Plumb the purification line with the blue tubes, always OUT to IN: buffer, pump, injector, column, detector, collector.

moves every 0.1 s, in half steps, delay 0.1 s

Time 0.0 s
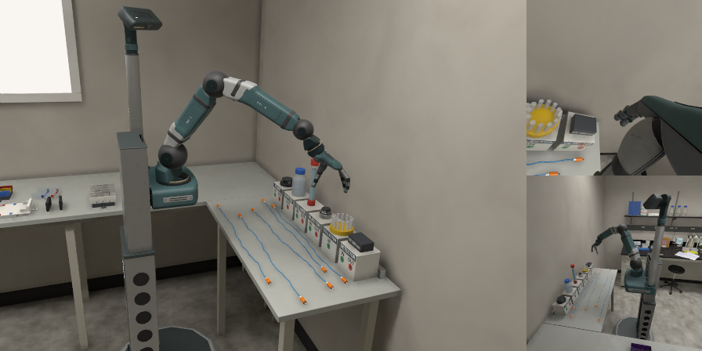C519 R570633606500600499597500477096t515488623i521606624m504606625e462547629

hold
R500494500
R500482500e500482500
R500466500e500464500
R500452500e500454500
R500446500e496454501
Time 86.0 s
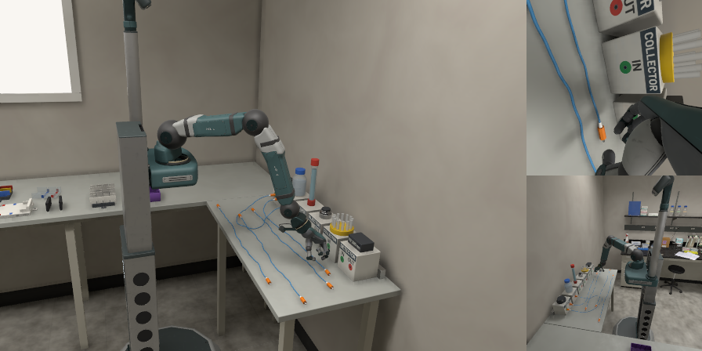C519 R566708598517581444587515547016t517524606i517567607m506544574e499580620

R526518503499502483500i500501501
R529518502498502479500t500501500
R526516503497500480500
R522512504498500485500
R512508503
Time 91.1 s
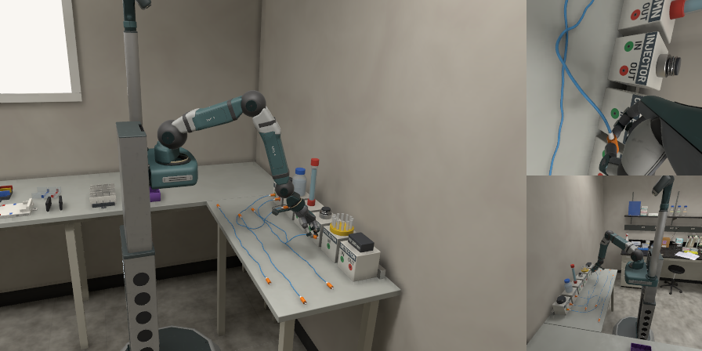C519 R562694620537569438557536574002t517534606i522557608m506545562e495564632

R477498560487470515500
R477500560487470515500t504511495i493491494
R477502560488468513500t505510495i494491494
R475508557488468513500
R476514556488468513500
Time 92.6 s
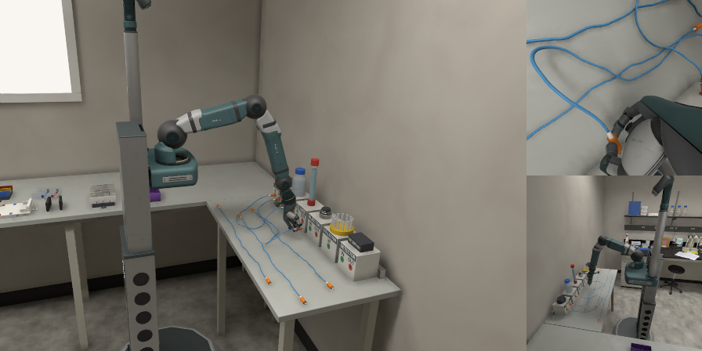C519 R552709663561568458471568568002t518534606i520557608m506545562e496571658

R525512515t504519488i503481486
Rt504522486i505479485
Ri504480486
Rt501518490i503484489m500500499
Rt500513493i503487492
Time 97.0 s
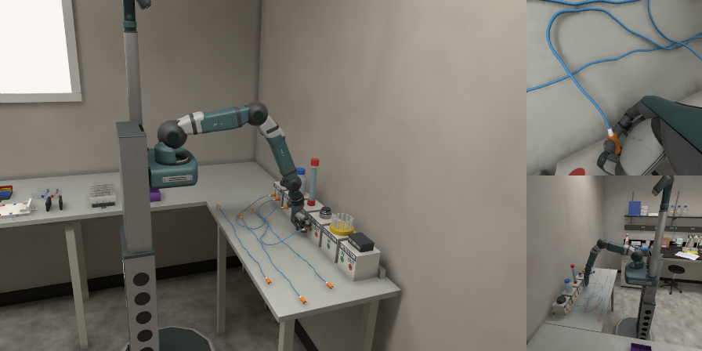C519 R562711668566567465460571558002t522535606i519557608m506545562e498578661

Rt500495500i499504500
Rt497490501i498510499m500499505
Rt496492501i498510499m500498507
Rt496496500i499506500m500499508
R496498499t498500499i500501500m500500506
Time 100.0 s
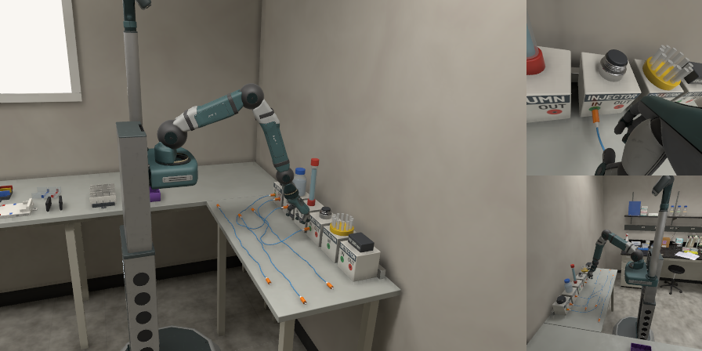C519 R547697661481592533587532462016t518525606i517568608m506543574e493559648

R515524498527568499500
R515524498529568500500
R515524500529568500500
R514524502529566502500
R513524506527560501500
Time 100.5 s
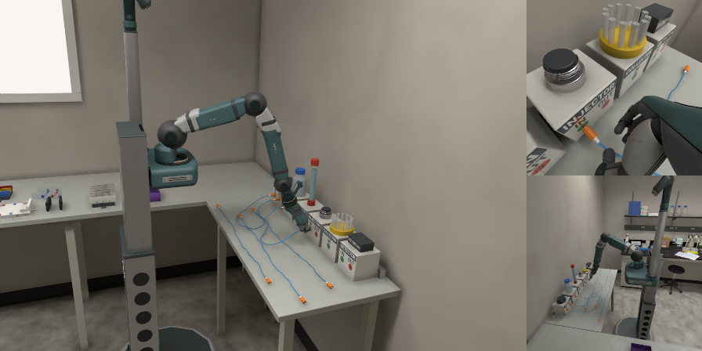C519 R552703662511580559551547428016t518525606i517568608m506543574e496566648

R514524510521544500500
R515520513513528499500
R510512509506514500500
R503504503502504501500
hold
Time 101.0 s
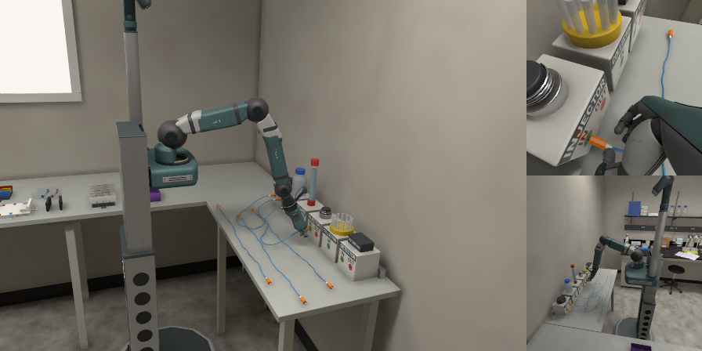C519 R556707665529571564528558423016t518525606i517568608m506543574e498572650

hold
R508508509500498500500
R514516516500496500500
R515518519
R510516515500498500500
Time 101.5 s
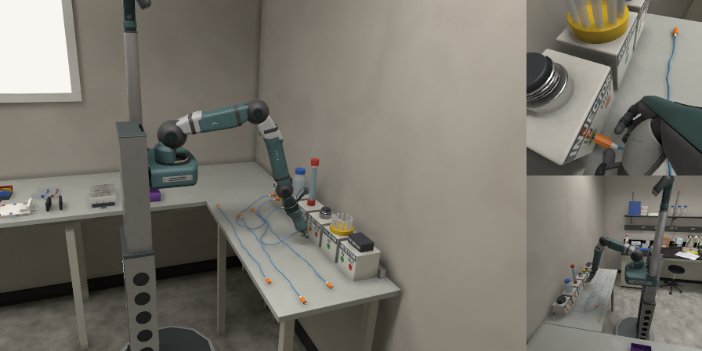C519 R558710668527572564529558424016t518525606i517568608m506543574e499576651

R506510510500498500500
hold
hold
Rt500505500i501495500
hold
Ri501495500
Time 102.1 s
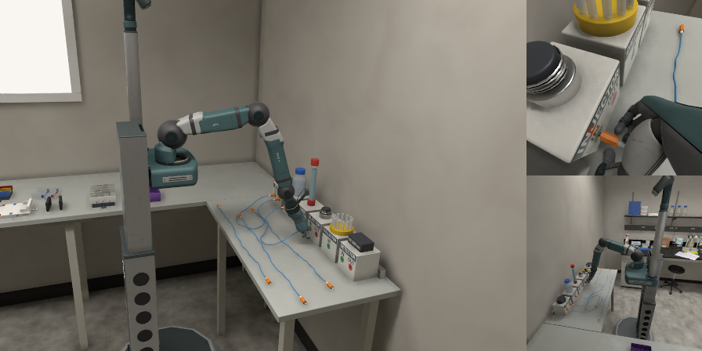C519 R559711669527572565530558424014t518526606i517567608m506543574e499577652

Rt500502500i500495500
Ri500495500
Rt500502500i500495500
Rt500503500i501495500
Rt500504500i500501500
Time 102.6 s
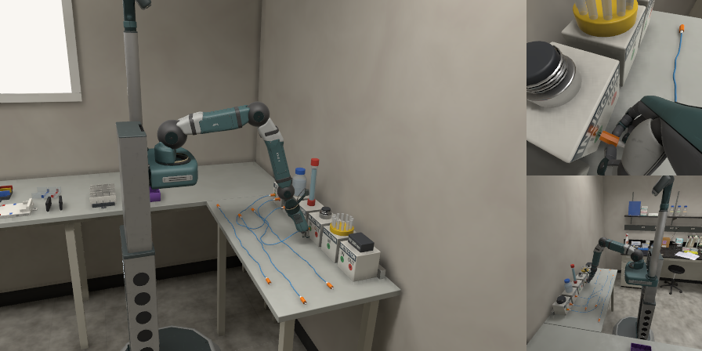C519 R559711669527572565530558424006t518531606i518560608m506543574e500577652

Rt500501500i500499499
R500500500t501509495i502490494m500500499
Rt502518490i504481488m500500497
Rt503524484i505476482
Rt503523485i505478483m500500497
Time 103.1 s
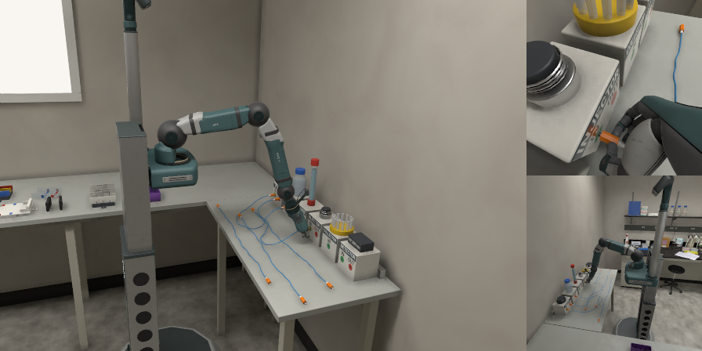C519 R559711669527572565530558424001t518534605i519557607m506543572e500577652

Rt503524484i505477483m500500497
Rm500500497
Rm500500497
Rt504523484i506476482m500500497
hold
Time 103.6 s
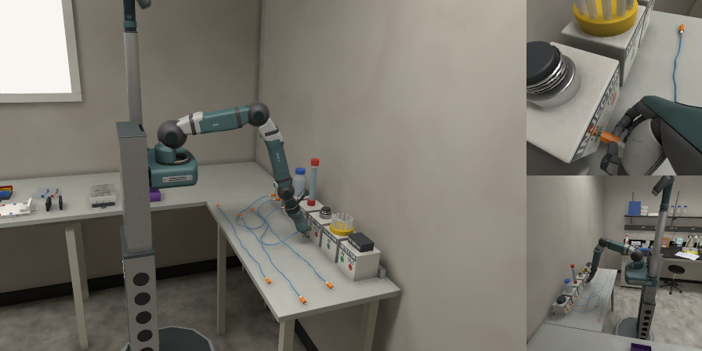C519 R559711669527572565530558424000t517536606i519557608m507544568e500577652

R501498502502504499500m500500497
R503494503503506497500
R505494504507510491500
R509494505508510488500i506476481m500501498
R516492509505506491500
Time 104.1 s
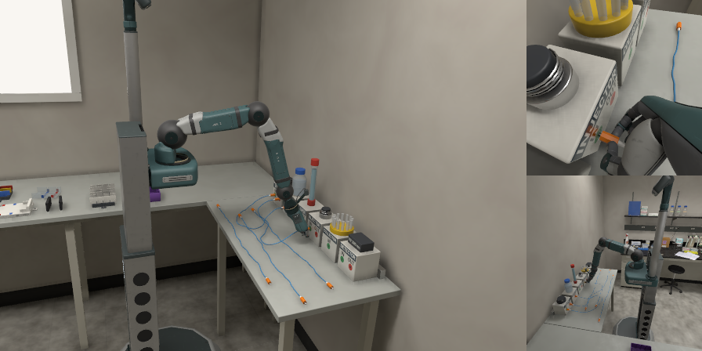C519 R559711669531569565528559424000t518536606i518558608m507544564e499577652

R523488513
R531486515501500496500
R535486516
R530490513
hold
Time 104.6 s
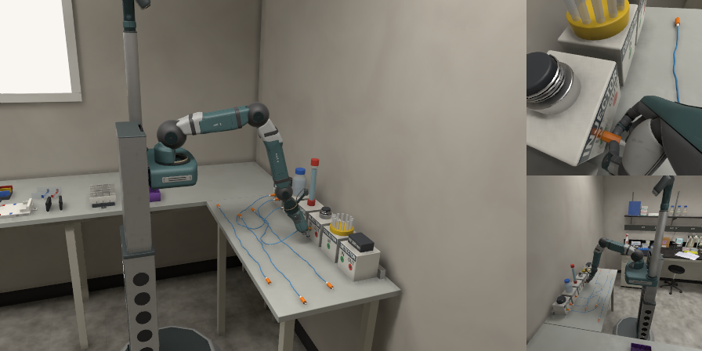C519 R561711670535567566527560425000t516537604i518559609m507545563e499578653

hold
R526488511
R525488513499496496500
R521492512
R513496504499498496500
R503498497499500498500
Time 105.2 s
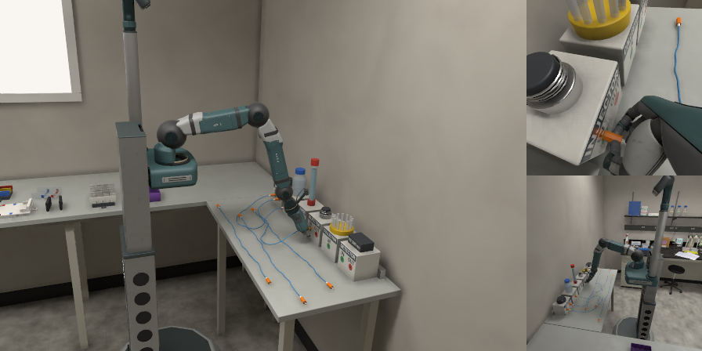C519 R561711671536566566528560425000t516538603i518560609m507545563e500578653

R500500494
R498500493
R497500495500500500500
hold
R499500496
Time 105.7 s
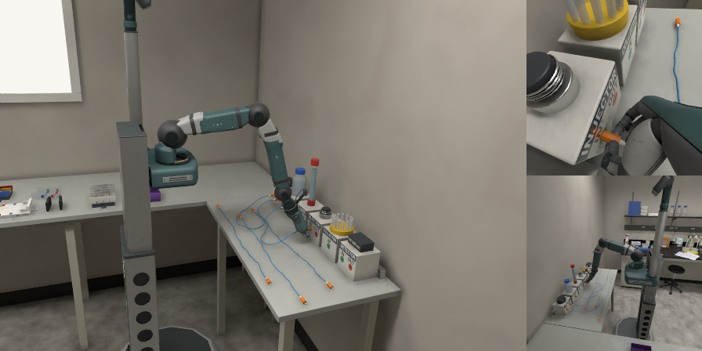C519 R560711670536566566528560425000t517537605i518559609m507545563e500578653

hold
Rt502518490i504480487
Rt501507497i502493497
Rt500499500i500501500
R498498499t501497501i499503500
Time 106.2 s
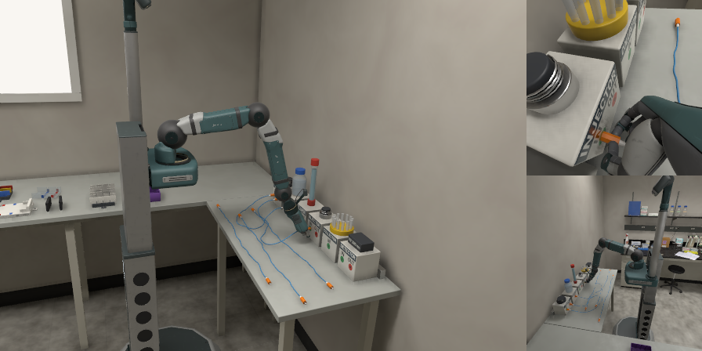C519 R560711670536566566528559425001t517536605i519558609m507545563e500578653

R498498499t501495500i499505499
Rt499490500i498510498m500499505
Rt499492500m500498507
Rt499496500i499505499m500498508
Rt500500501i500501500m500500506
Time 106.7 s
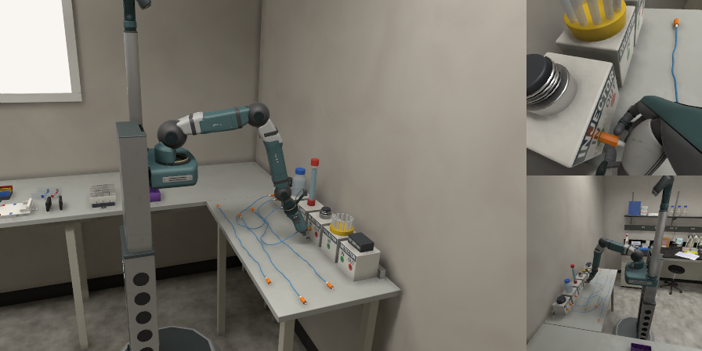C519 R560711669536566566528559425016t517526606i517569608m507543568e500578652

Ri500499500m500501504
Rm500501503
Ri500499500
hold
R496498499
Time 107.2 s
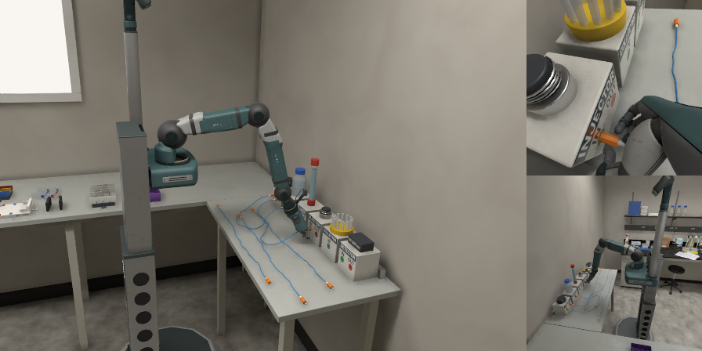C519 R560711669536566566528559425015t517526607i517568608m507543574e500578652

R481484486500502500500
R462466479499500498500
R440452493495492495500
R423446516494482492500
R418452539493474490500
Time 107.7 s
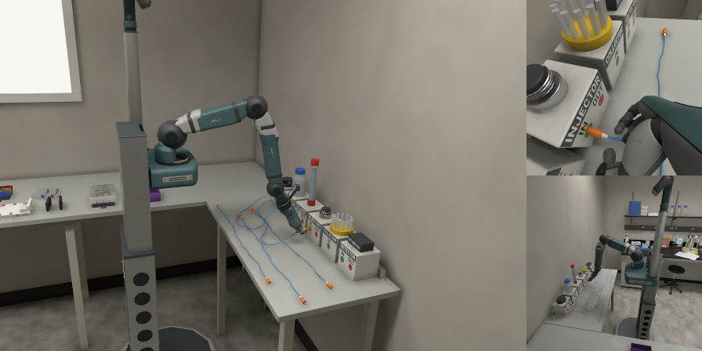C519 R548701668535567566534556425015t517526607i517568608m507543574e496566652

R420462554493470490500
R418474562493466490500
R417482566493466490500
R419490566493466490500
R419494564493466490500
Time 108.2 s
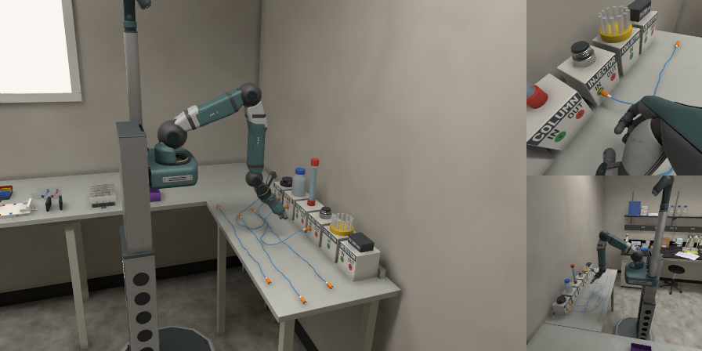C519 R528695681523568569558547434015t517526607i517568608m507543574e491559660

R420498563494466490500
R424500562494466490500
R426500562495464488500
R429500561495464488500
R431500561497466489500
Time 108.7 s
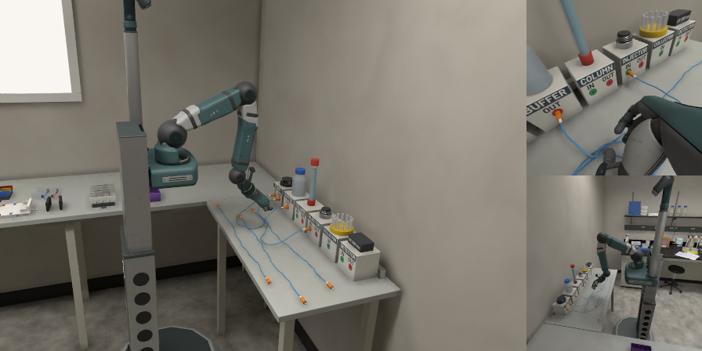C519 R506694698506571570583536457015t517526607i517568608m507543574e485561677

R433500562497466489500
R433500560496464491500
R435500561496464491500
R437500561497466489500
R437500561499466487500
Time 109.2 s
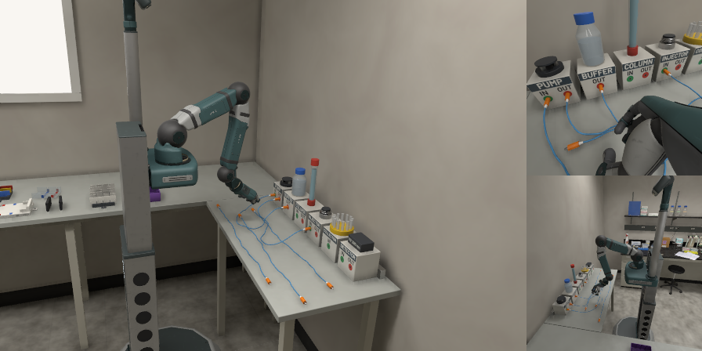C519 R488695713491574567595525484015t517526607i517568608m507543574e477564691

R436504559499466487500
R432508558499464489500
R430512555499464489500
R431518551499466487500
R429528546499466487500
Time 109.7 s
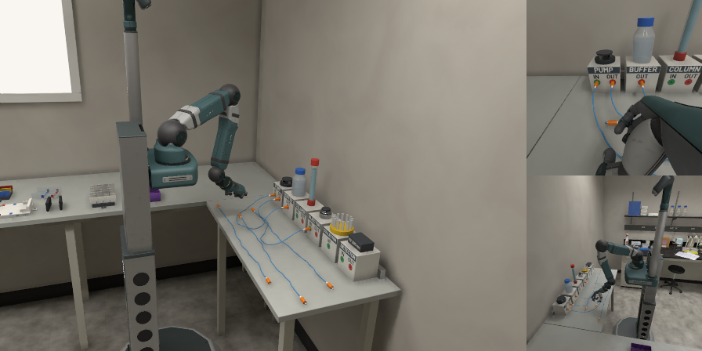C519 R471697727479577561598514516015t517526607i517568608m507543574e465569705

R428536542501466488500
R429544538502468486500
R437552532502470486500
R460556524501478488500
R483550516500486492500
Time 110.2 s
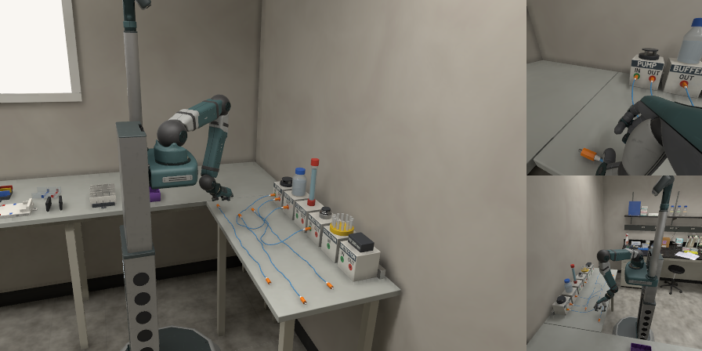C519 R455708736473579555591503540015t517526607i517568608m507543574e456581714

R495530509501494496500
R499510502
R500500500500500500500
hold
R501502502
